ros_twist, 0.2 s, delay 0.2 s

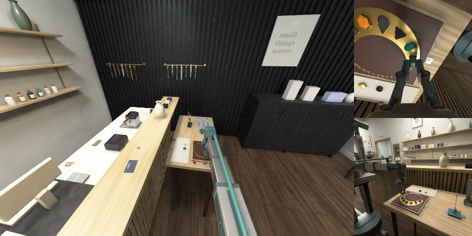R 783 63 61, -1 1 -100, -94 -35 0, 16. Camera 44 184 795, 86 14 -49, 16 -99 0

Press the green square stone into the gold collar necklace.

twist: {linear: {x: 0.001, y: 0.000, z: -0.026}, angular: {x: 0.00, y: 0.00, z: 0.00}}
gripper: {position: 0.000}
